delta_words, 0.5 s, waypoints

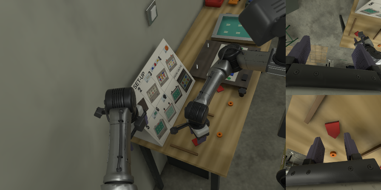R 45 985 568, 0 100 0, -39 0 92, 46. L -167 700 436, 0 100 0, 47 0 88, 94. Base. Camera 1041, -15 75 64, 98 20 0

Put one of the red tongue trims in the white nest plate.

R left 1 down 40 away 1 tipaway 0 L right 0 B500500500
